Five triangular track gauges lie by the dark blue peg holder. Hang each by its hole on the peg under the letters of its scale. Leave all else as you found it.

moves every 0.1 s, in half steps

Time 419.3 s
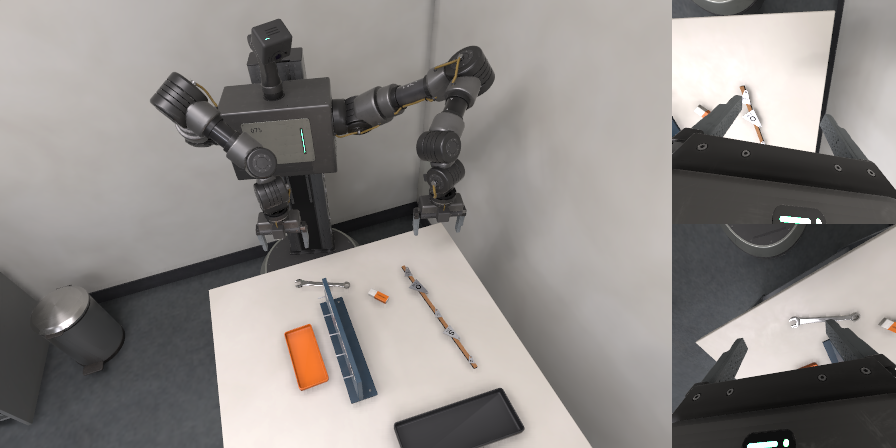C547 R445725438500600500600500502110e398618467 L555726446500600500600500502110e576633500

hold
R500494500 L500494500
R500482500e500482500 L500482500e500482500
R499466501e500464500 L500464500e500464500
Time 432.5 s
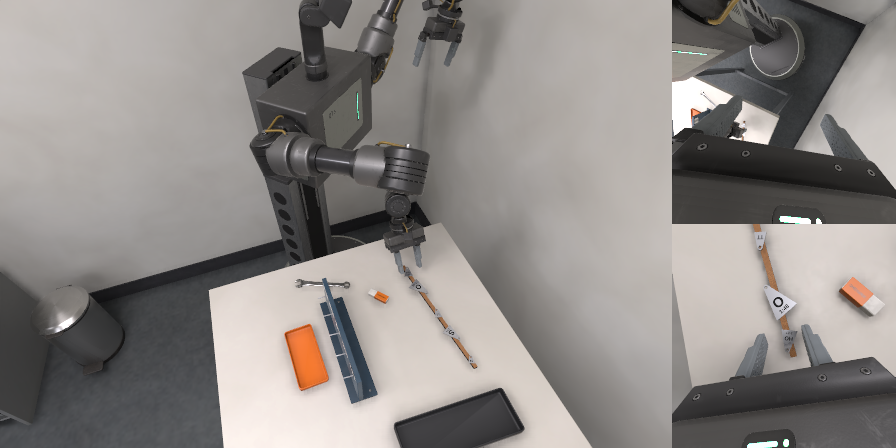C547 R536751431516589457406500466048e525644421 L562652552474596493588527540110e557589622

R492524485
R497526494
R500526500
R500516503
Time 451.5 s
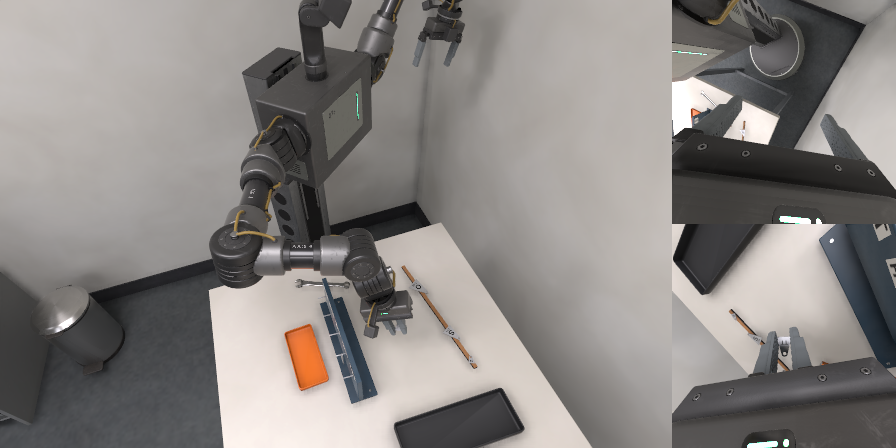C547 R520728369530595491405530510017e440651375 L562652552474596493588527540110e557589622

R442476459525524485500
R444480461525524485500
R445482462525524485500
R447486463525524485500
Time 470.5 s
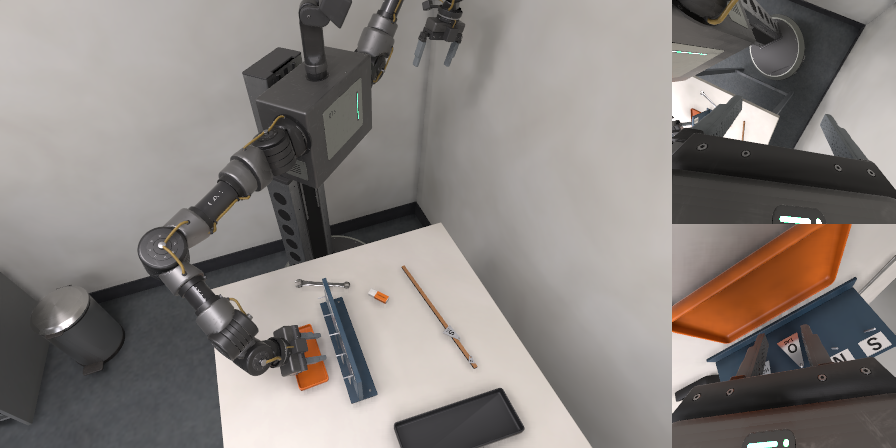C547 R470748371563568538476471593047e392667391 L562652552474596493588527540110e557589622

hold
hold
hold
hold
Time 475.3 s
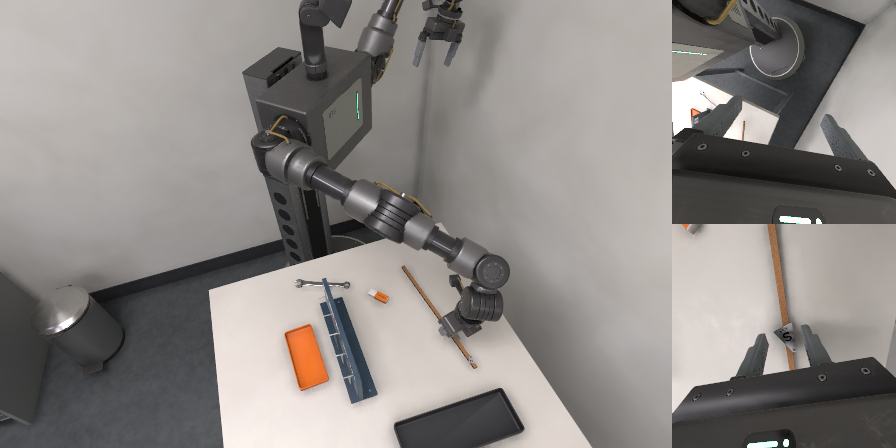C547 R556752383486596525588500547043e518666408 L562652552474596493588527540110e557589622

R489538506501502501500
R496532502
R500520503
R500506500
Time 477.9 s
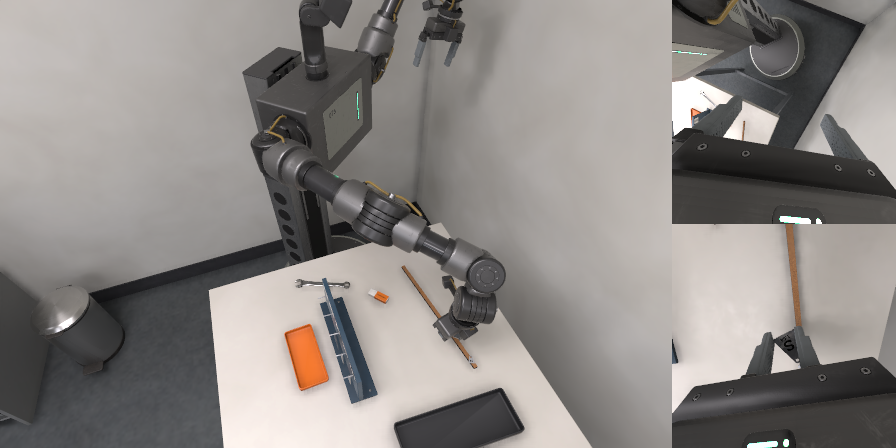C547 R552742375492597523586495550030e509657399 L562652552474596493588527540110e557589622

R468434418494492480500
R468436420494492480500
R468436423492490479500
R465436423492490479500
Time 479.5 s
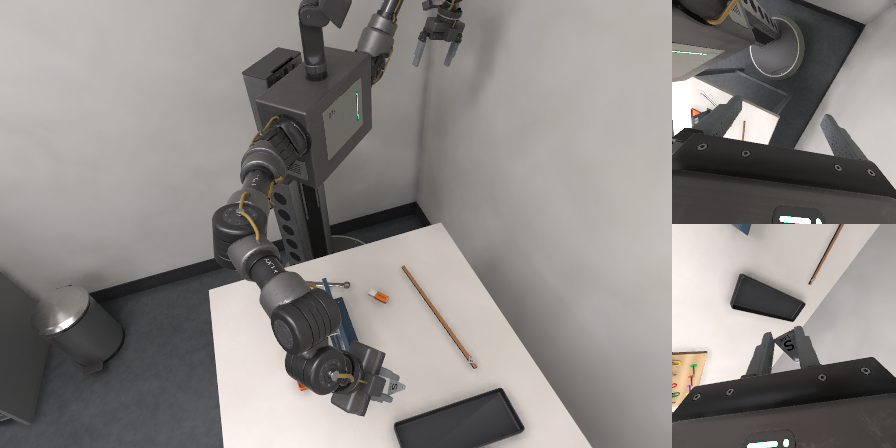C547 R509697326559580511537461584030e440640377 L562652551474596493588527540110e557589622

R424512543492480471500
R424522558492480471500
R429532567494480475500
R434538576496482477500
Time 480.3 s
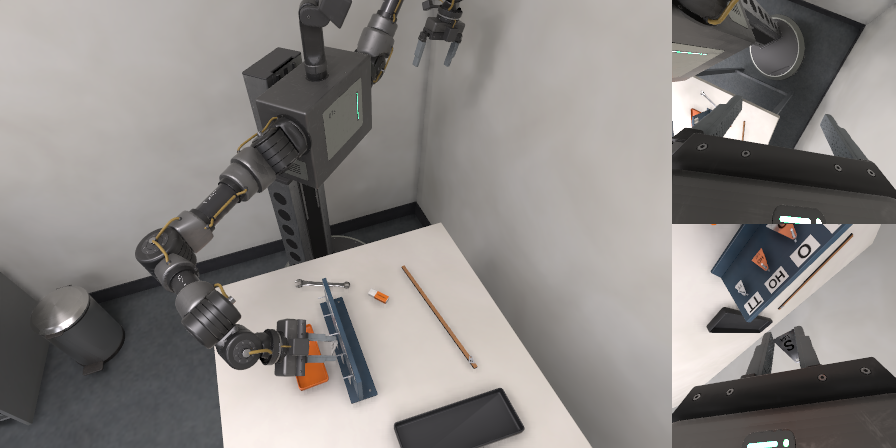C547 R480711354579557522501463593030e390671392 L562652552474596494588527540110e557589622

R453552585500488486500
R455554586501488487500e445556564
R456552585500488489500e454554561
R460552583500490489500
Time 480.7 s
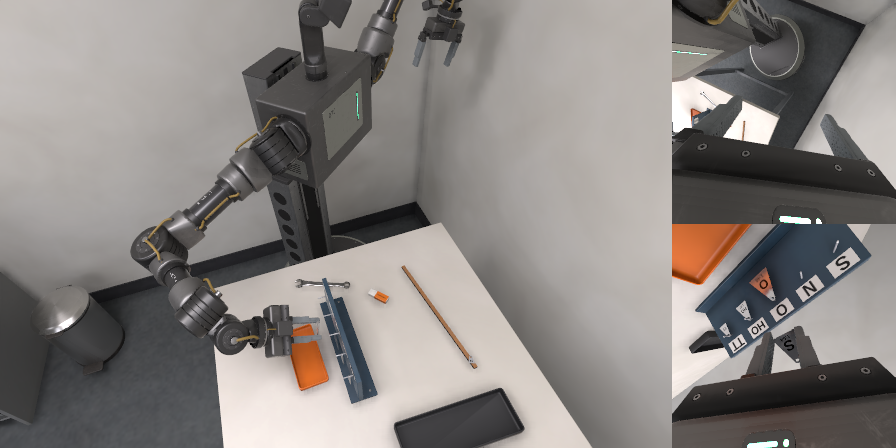C547 R472720370582550527492463593030e378683406 L562652552474596494588527540110e557589622

R460556586500490489500
R462554585500492489500
R464552582500492492500
R470550579500492492500e473522555
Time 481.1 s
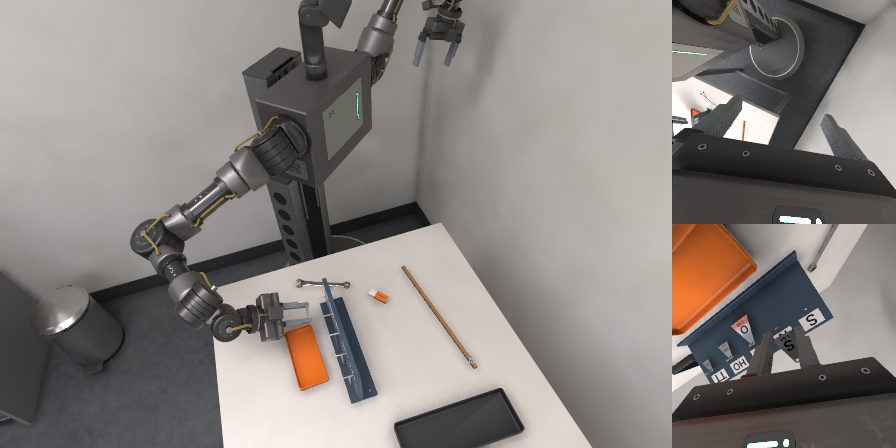C547 R462733390584543533482466592030e369690420 L562652552474596494588527540110e557589622

R489542561500494494500e487524537
R508532541500496497500e499524518
R520518522
R523508511
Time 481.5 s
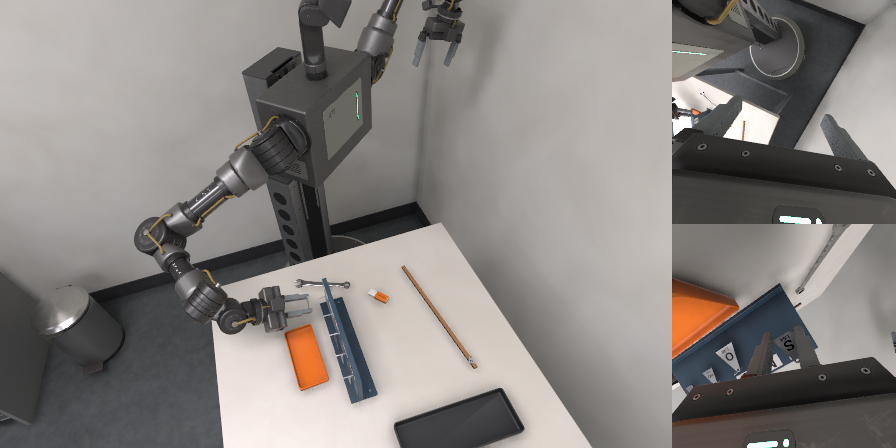C547 R462740399584540535478466591030e368694426 L562652552474596493588526540110e557589622

R516502504
hold
hold
hold
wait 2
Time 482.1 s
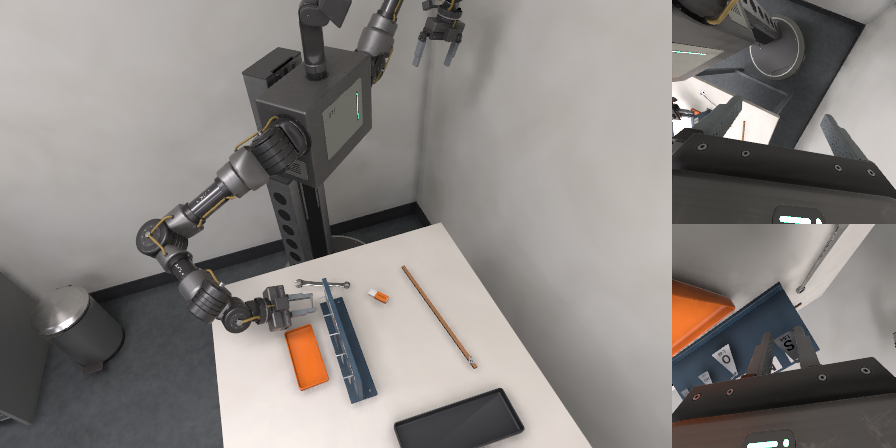C547 R465741400584540535478466591030e368695425 L562652552474596493588527540110e557589622

hold
R503510503
R509522505
R513526504
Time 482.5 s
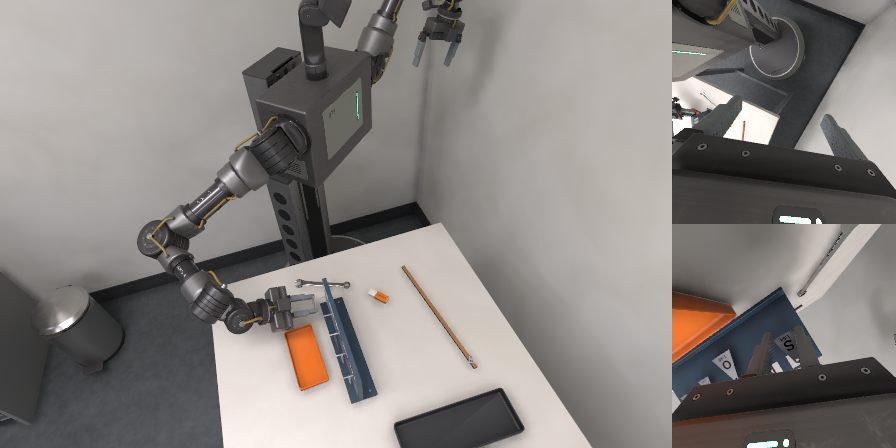C547 R466744401584540536478466591030e369696425 L562652552474596493588527540110e557589622

R511522502
R506514503
R504504501
R506500503
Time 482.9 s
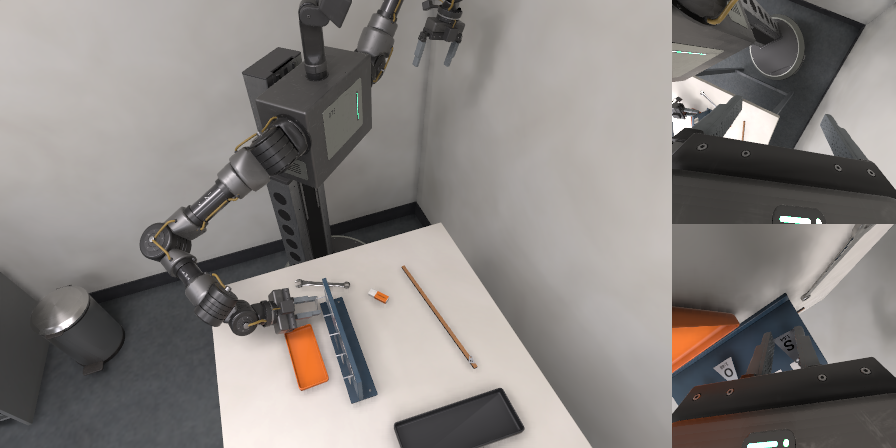C547 R467746401584540535478466591030e370698424 L562652552474596493588526540110e557589622

R510500504
R513502504
R516502504
R514502505
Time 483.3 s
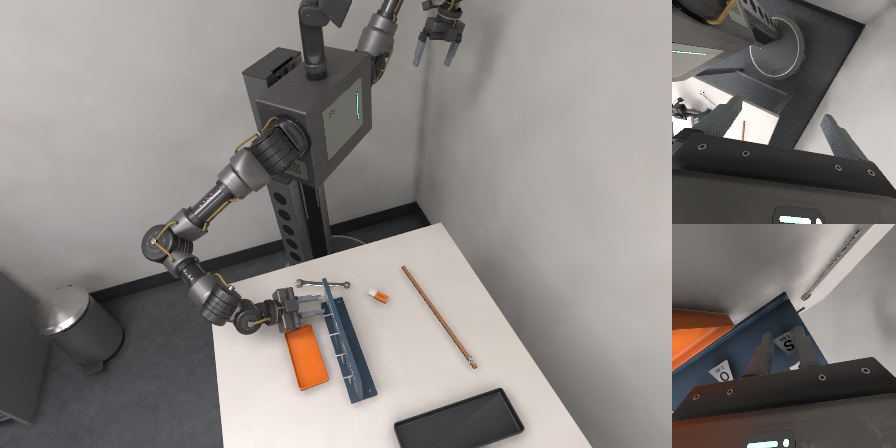C547 R470747402584540536478466591030e371699424 L562652552474596493588527540110e557589622

R513502504
hold
hold
hold
R500500500500498500510
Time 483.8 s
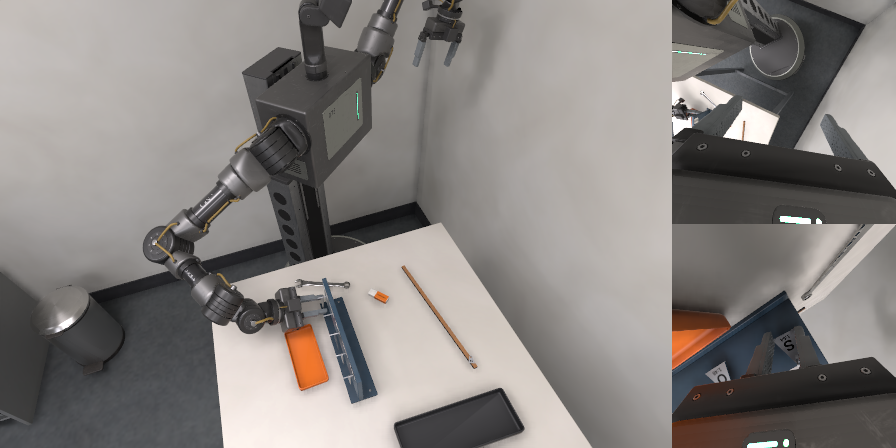C547 R472747402584540535478466592030e371700423 L562652552474596493588527540110e557589622

hold
R500500500
hold
R490498499
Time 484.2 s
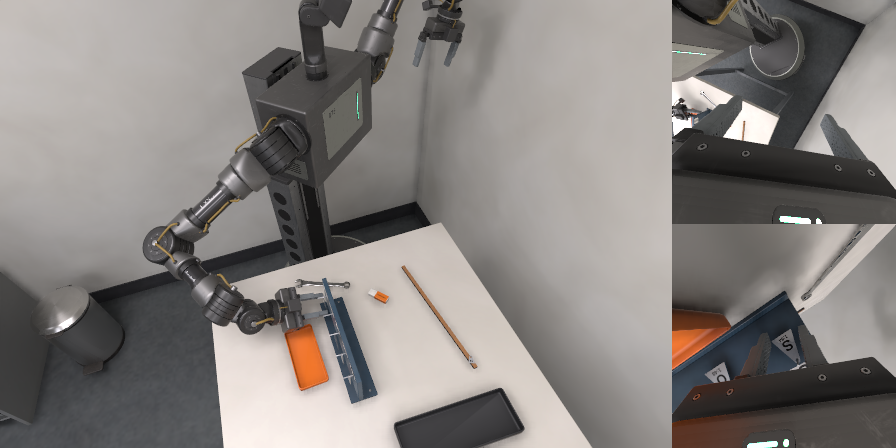C547 R472747402584540536477466591040e371699423 L562652552474596493588527540110e557589622

R474496492
R463494490
R460494487
R467496491e490490507
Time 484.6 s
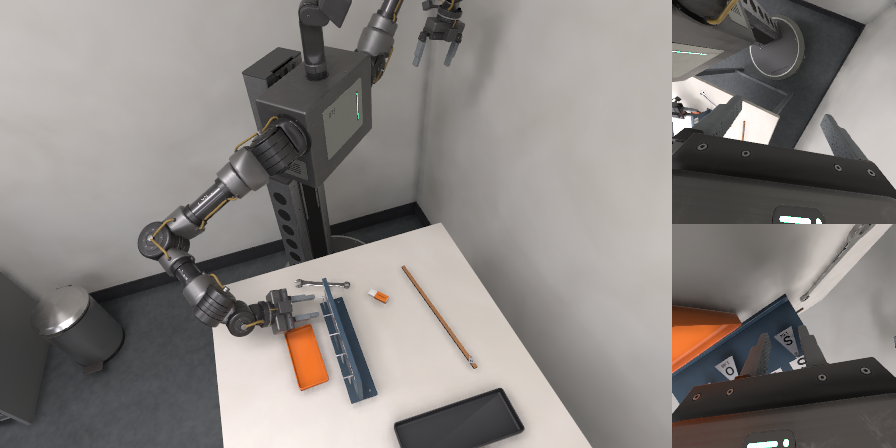C547 R465746400584540536477466591040e369696424 L562652552474596493588527540110e557589622

R484498496
hold
hold
hold
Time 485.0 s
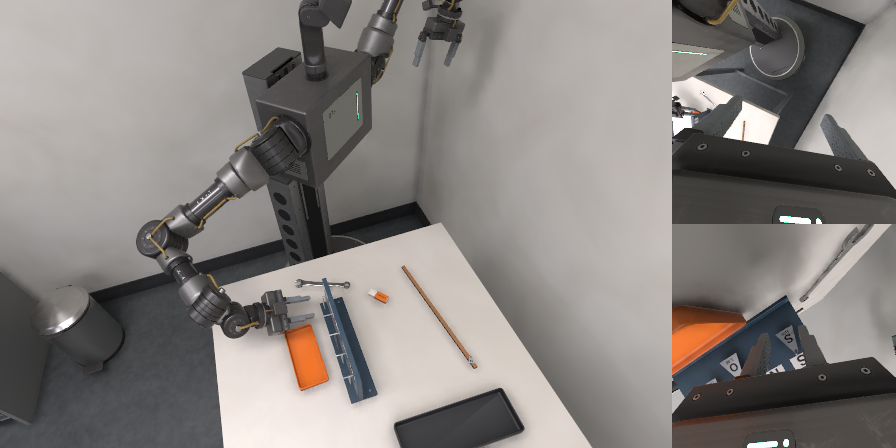C547 R463746400584540536477466591040e368695424 L562652552474596493588527540110e557589622

hold
hold
hold
hold
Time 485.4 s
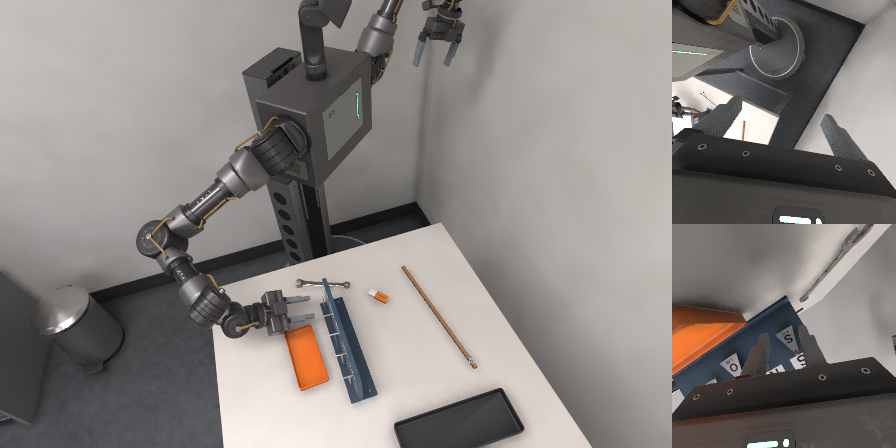C547 R463746400584540536477466591040e368695424 L562652552474596493588526540110e557589622

R502476486492496500500
R505452469480490501500
R507440460472486501500
R511434456468484502500
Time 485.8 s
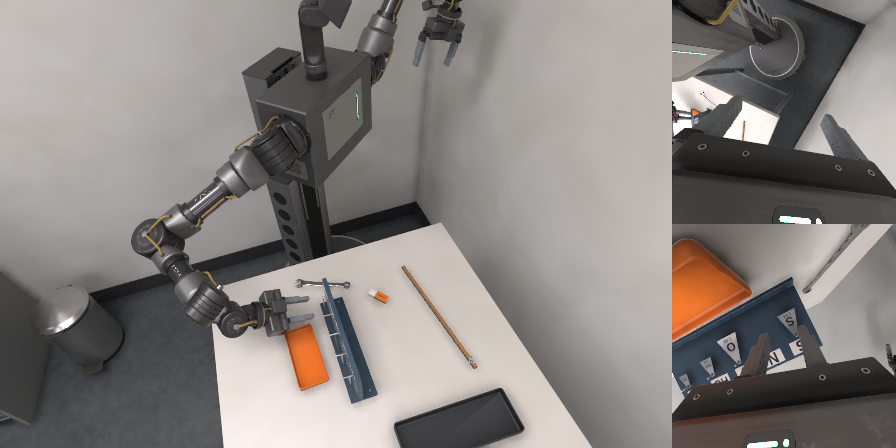C547 R463739396582544536473475593040e369689420 L562652552474596493588526540110e557589622

R517436456466484504500e516464460
R520442458466482504500e520464458
R524448460466482504500e524462454
R527458462468482505500e528464452
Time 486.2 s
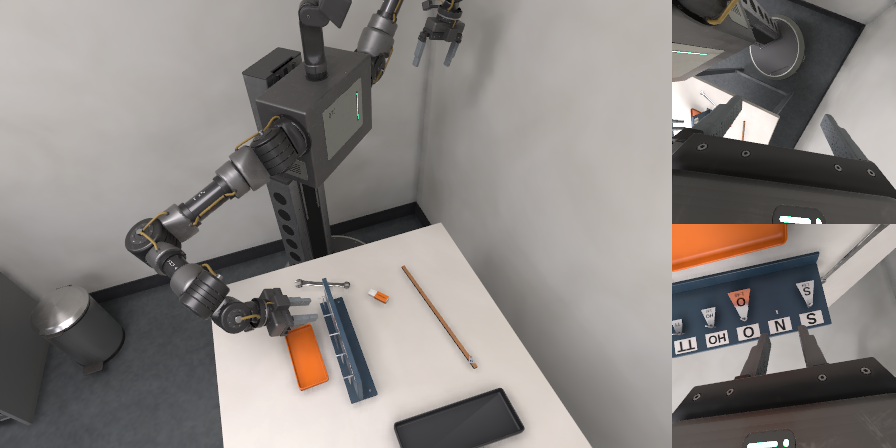C547 R467725385576556533460501591040e373681410 L562652552474596494588526540110e557589622

R531462464468482508500
R536468465466484510500
R540474469466484510500
R542478470468482511500
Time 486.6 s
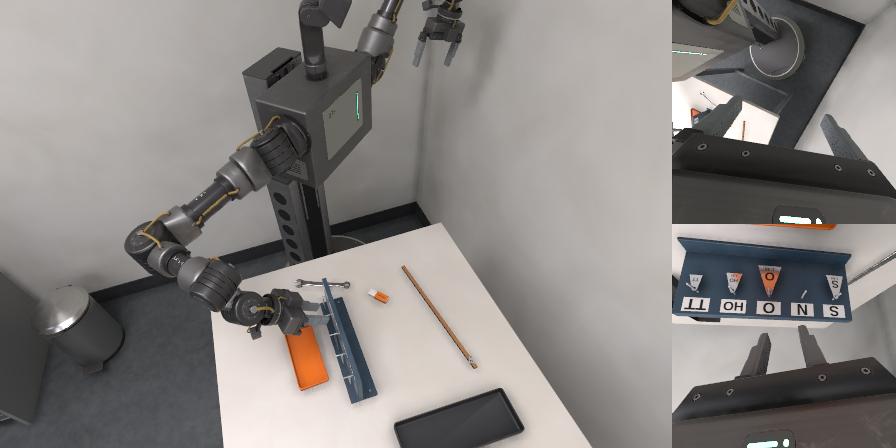C547 R475718378568568527448520583040e380673401 L562652552474596494588527540110e557589622

R543484472468482511500
R547488473468482511500
R549494474469482512500
R552498477471482514500
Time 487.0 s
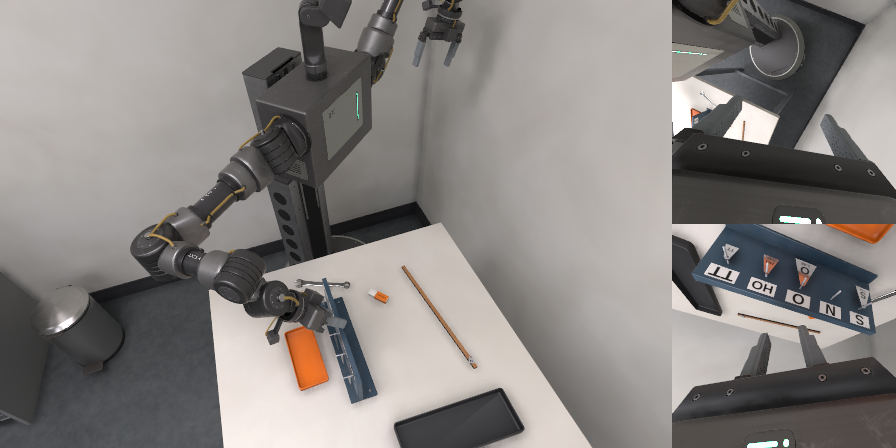C547 R485715372558579518434533568040e391666391 L562652552474596494588526540110e557589622

R555502480471480514500
R557504480469480512500
R559508481471480514500
R560514483471480514500
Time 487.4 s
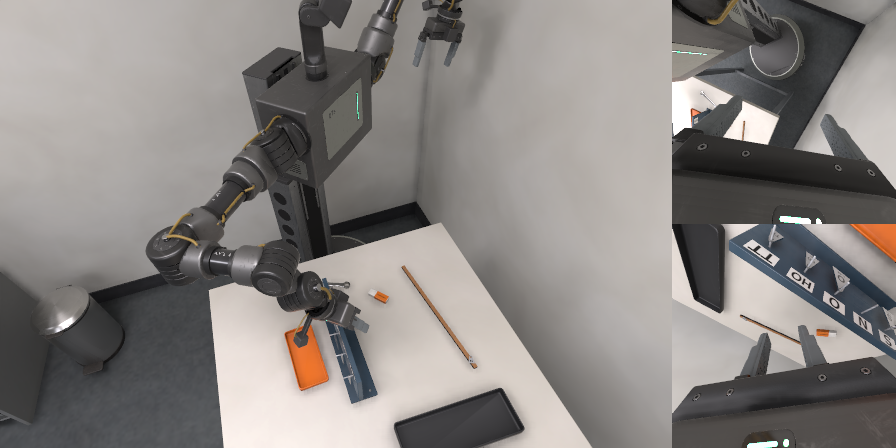C547 R496716368549587509424538552040e406659382 L562652552474596494588526540110e557589622

R563518485471480514500
R565520487471480514500e587468475
R567522487472480515500e593468477
R570524489472478515500e597474481
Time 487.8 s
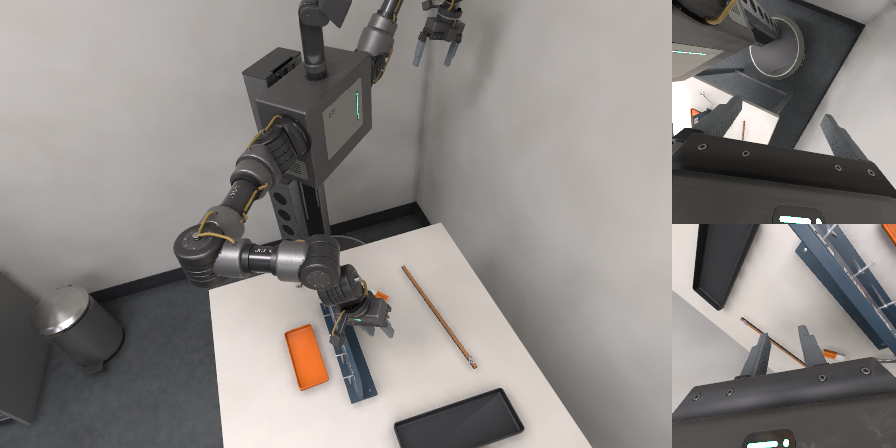C547 R511720364538592495412538528040e425652377 L562652552474596494588526540110e557588622

R572530491472478515500e603480487
R575532491472478515500
R576534492472478515500
R576536495474476514500
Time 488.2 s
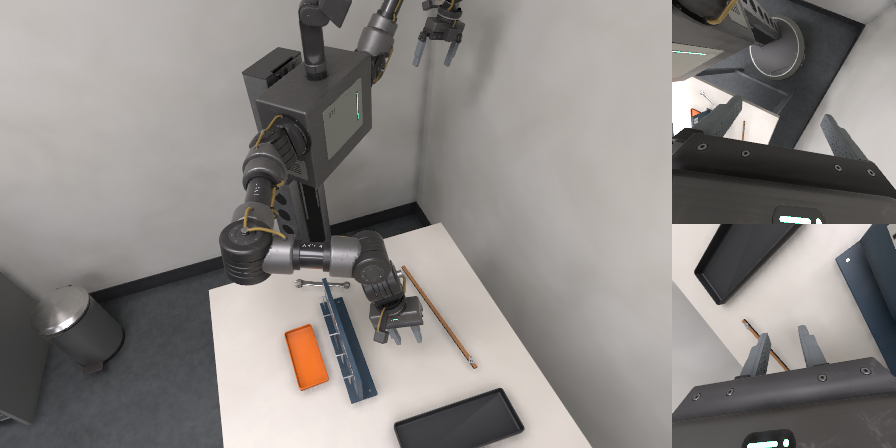C547 R528728362529594482405530505040e448649375 L562652552474596494588526540110e557589622

R578540496475476515500
R579542498475476515500
R582544497475476515500
R583548499475474515500
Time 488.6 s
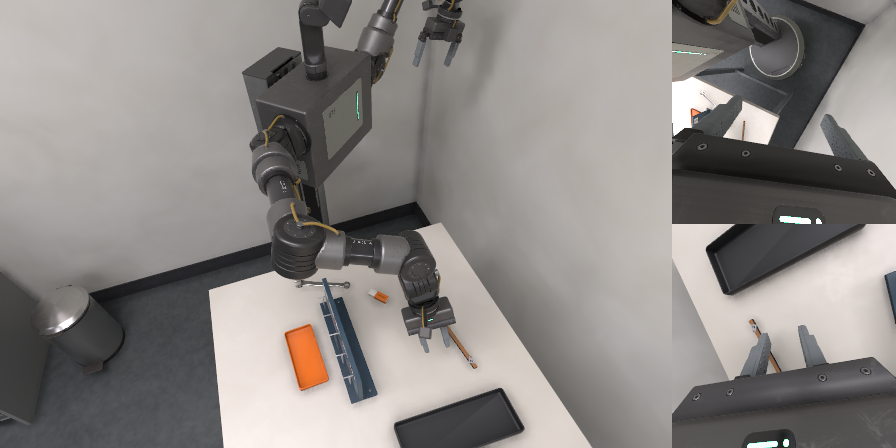C547 R545736362523592470403518483040e472651378 L562652552474596494588526540110e557589622

R586550499475474515500e614518542
R583548499476474513500e608522546
R574542501479478511500
R558536502483482509500
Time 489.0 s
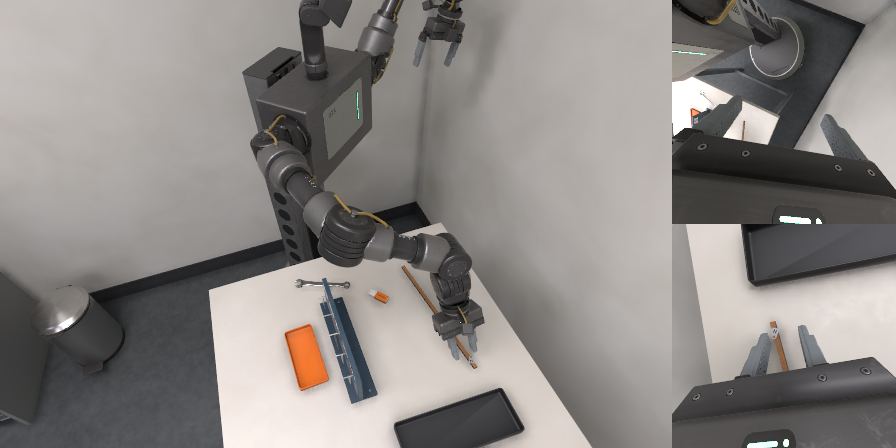C547 R561746362520589459407505465040e494656388 L562652552474596494588526540110e557588622

R533520500490490505500
R510506498
hold
hold
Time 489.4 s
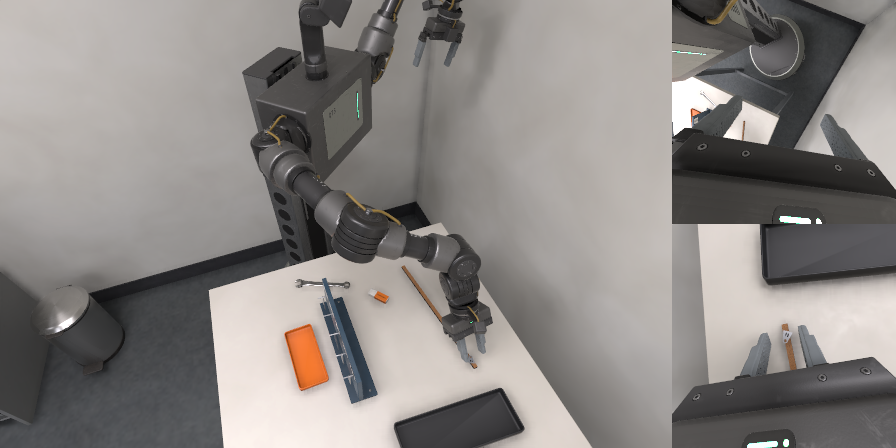C547 R567749362520587455409500459040e499659391 L562652552474596494588526540110e557589622

R499500501500500500500
hold
R500500500
hold
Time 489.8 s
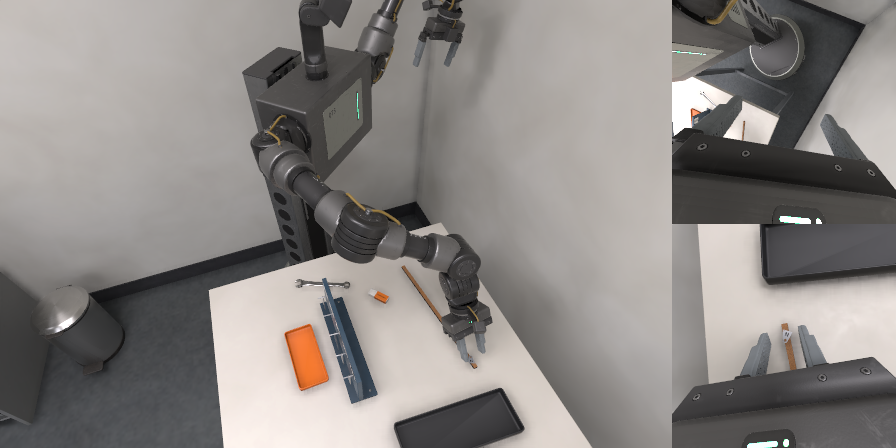C547 R567749362520587455409500459040e499659391 L562652552474596493588527540110e557589622

hold
hold
R503518491500500500491
R505534486
R502538489
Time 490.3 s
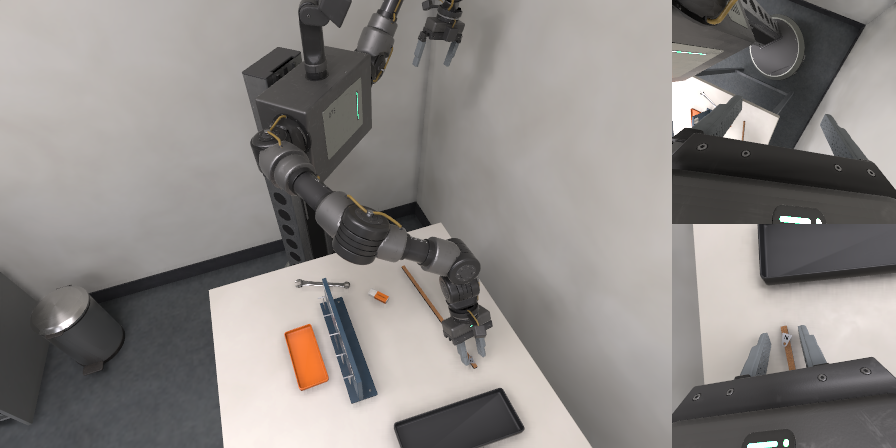C547 R567753360520587455409500459038e500662392 L562652552474596493588527540110e557589622

R503530494
R499518499
R500506500
hold
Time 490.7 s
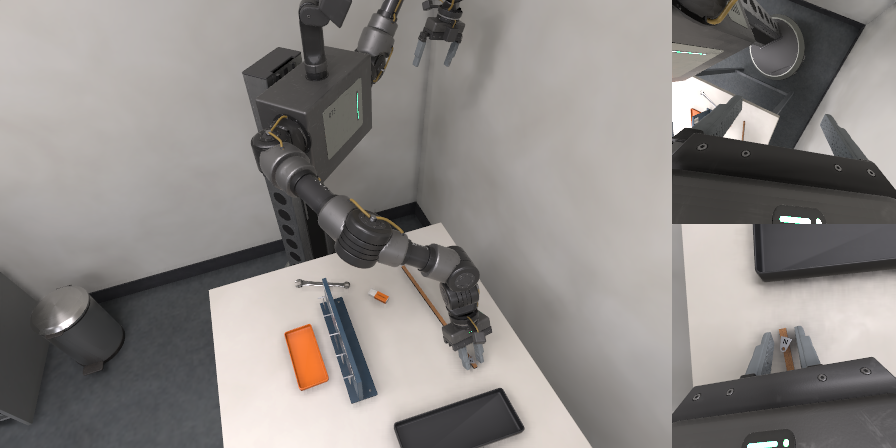C547 R568757359520587455409500459031e501665392 L562652552474596493588527540110e557589622

hold
R500500500500500500479
hold
hold
hold
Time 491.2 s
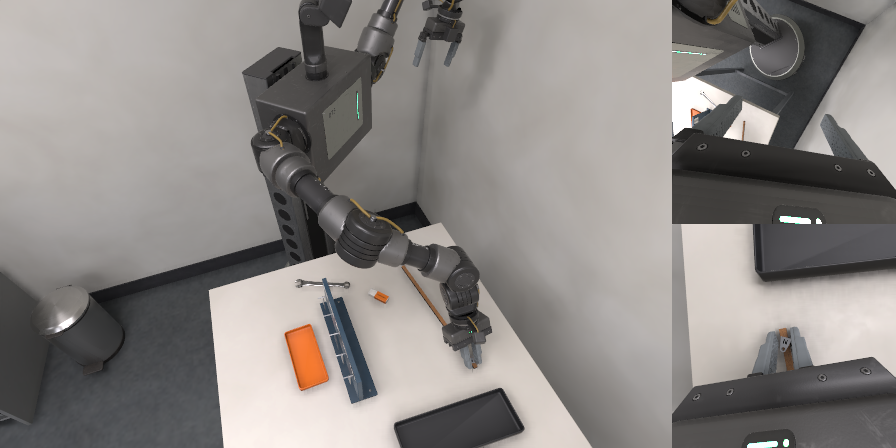C547 R568757360520587455409500459014e501665392 L562652552474596493588527540110e557589622

hold
hold
R499498499500500500496
R499484499500500500504
R500468500
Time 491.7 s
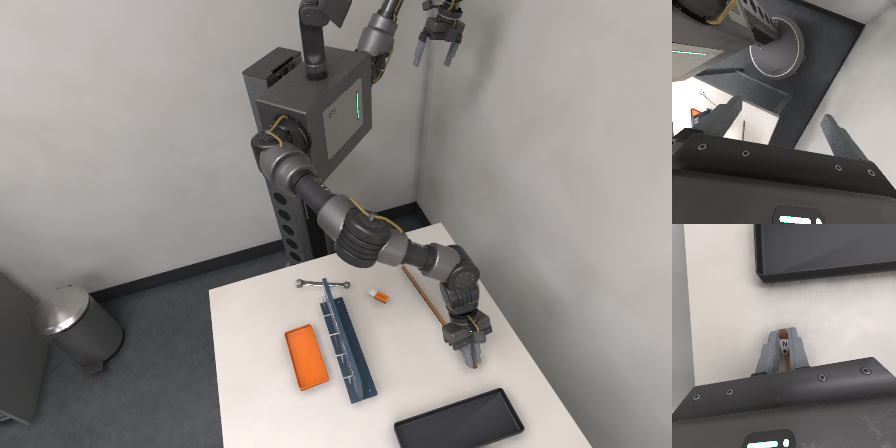C547 R567755359520587455409500459013e501664392 L562652551474596494588527540110e557589622

R500458500
R499460501
R499476501
R500492500
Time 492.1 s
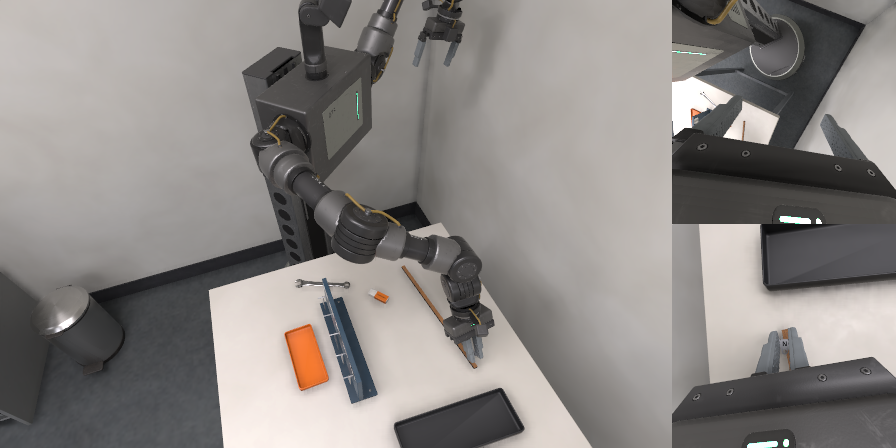C547 R567749360520587455409500459013e499659391 L562652552474596493588527540110e557589622

hold
hold
R473482499507506496500
R443462499514512494500
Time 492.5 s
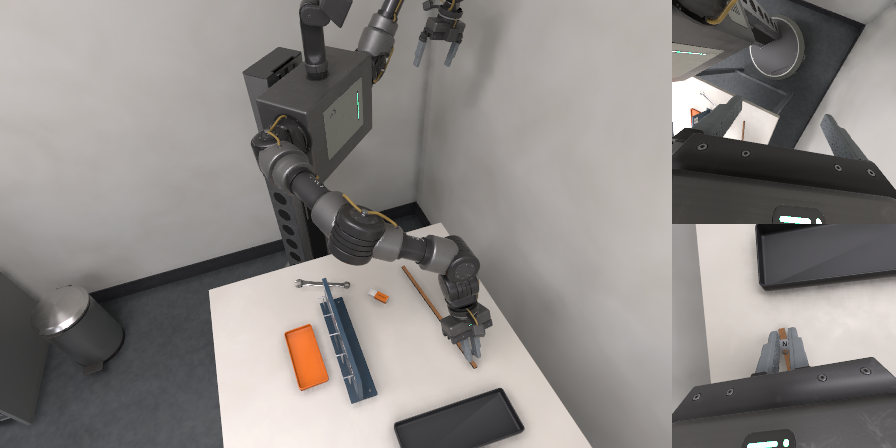C547 R564746359520588457408503462013e497658389 L562652552474596493588527540110e557589622

R421448497520518491500
R408444499525520488500
R404442500528522488500e381464457
R404446500528524488500e383468467
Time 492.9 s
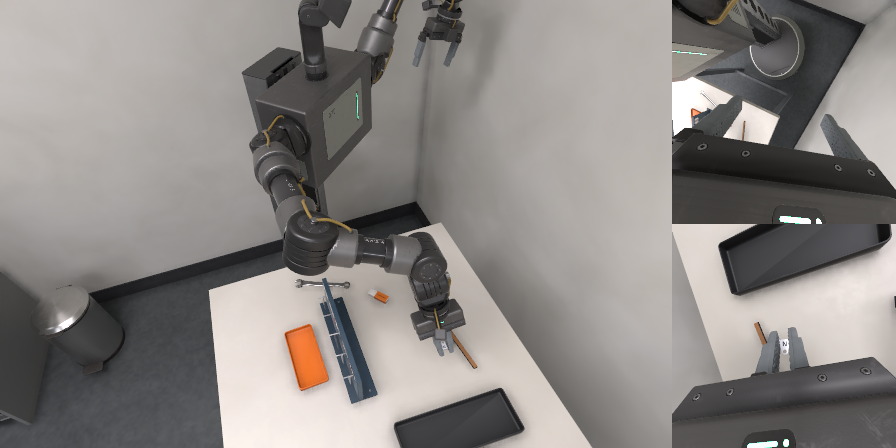C547 R547736359523592468404515475013e475650379 L562652551474596493588527540110e557589622

R404448503528524488500
R407452506528524488500
R408458507528524488500
R411464507526524486500
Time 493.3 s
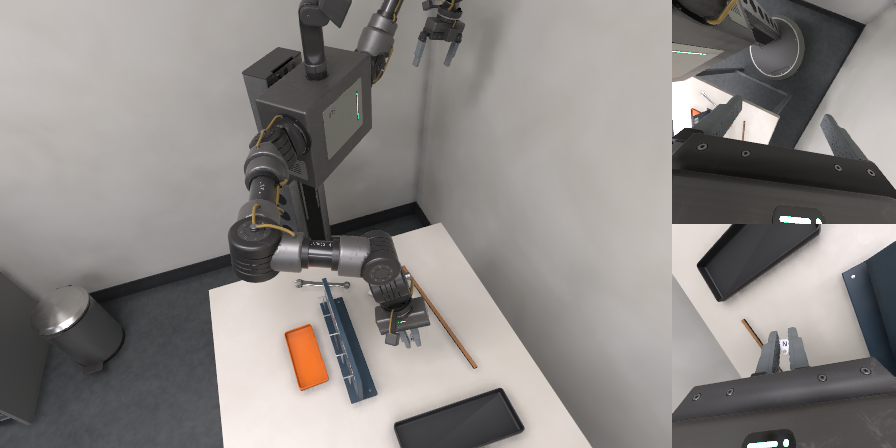C547 R525725360528595484404528499013e450648375 L562652552474596493588527540110e557589622

R414468510526526486500
R414472513528526485500
R420476512528524485500
R421484514526524486500
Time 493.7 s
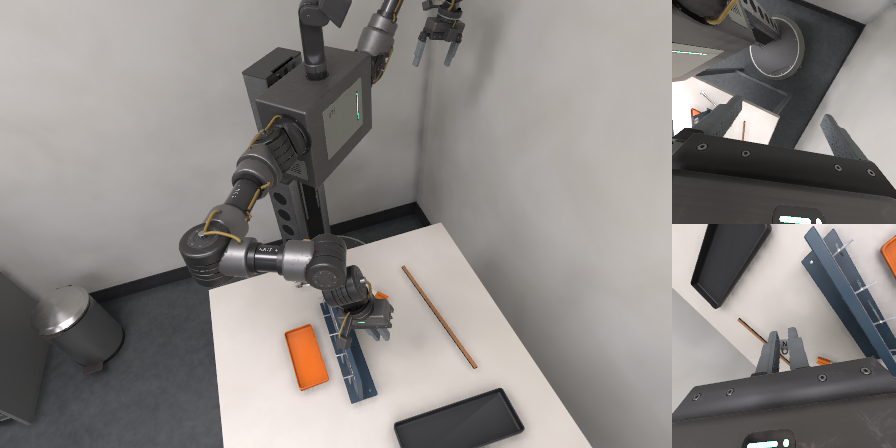C547 R510720362535593495409536520013e426652376 L562652552474596493588527540110e557589622

R424490517526526486500
R428494518526524484500
R433498519526524484500
R434502520525524485500
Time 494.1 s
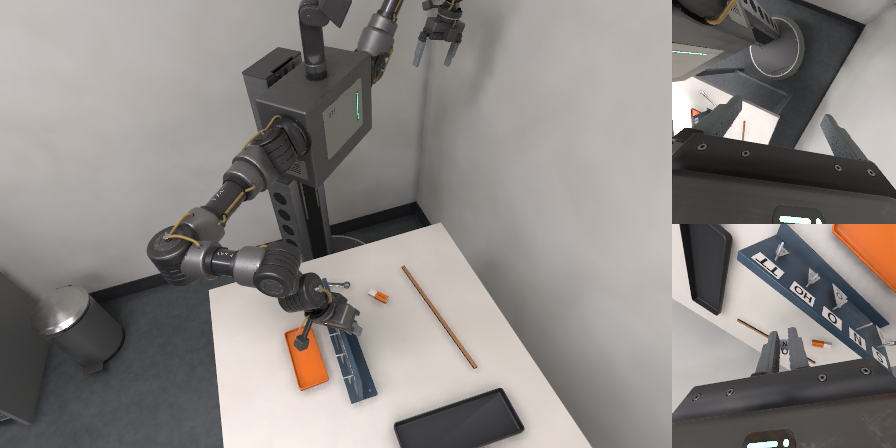C547 R492718366547588506421539546013e405659383 L562652552474596493588527540110e557589622

R438510522525524485500
R440516523526524484500e422546551
R444520524526524484500e428550553
R446526529525524482500
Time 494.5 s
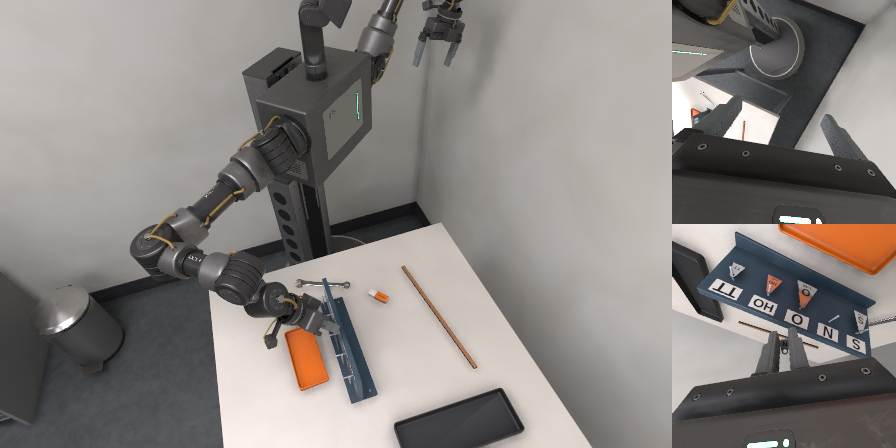C547 R480722371559580512436537567013e388668393 L562652552474596493588527540110e557589622

R449532528524524484500
R450538530524526484500
R454542531525524482500e444550571
R459548532525524482500e451552572
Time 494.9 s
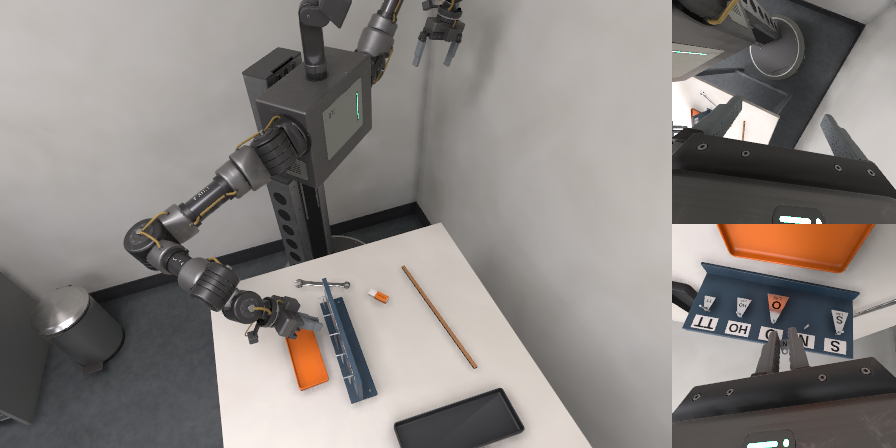C547 R469731378571569514454530583013e375678408 L562652552474596493588527540110e557589622

R464552535522524482500e460554572
R474554533521522484500
R501542528514514488500
R526528522507506496500
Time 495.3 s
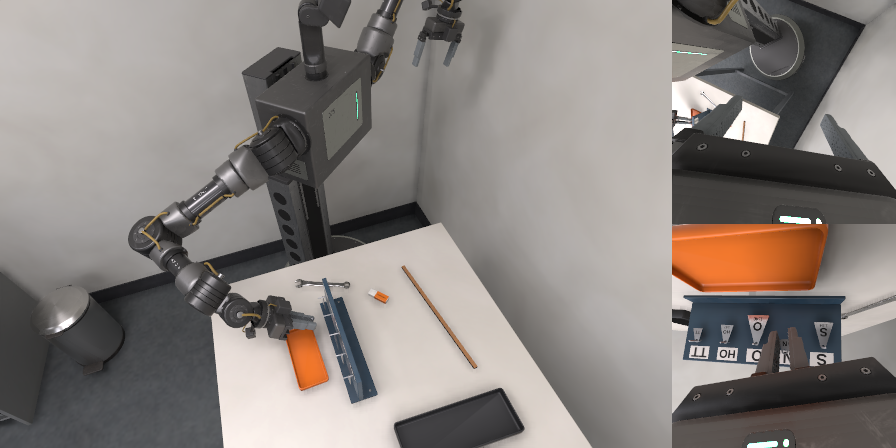C547 R467740385579560512468523592013e368688421 L561652552474596493588526540110e557589622

R534514513
R527506509500500500500
R514502505
hold
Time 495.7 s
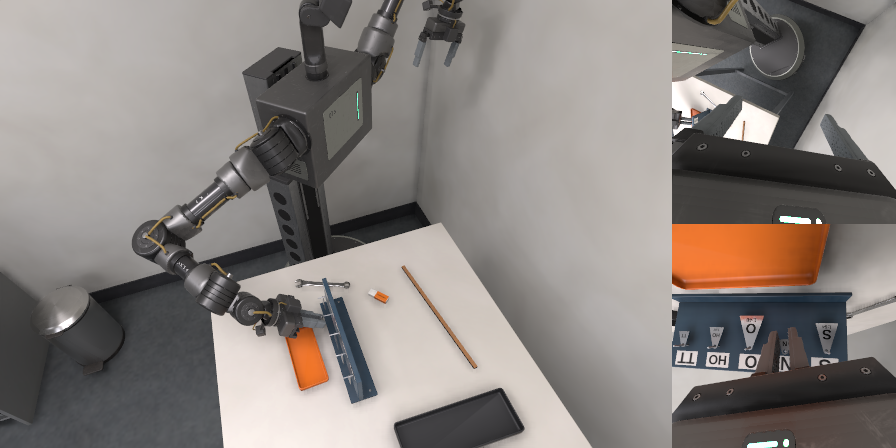C547 R472742386579560512469523592013e370690419 L562652551474596494588527540110e557589622

hold
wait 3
R500500500
hold
hold
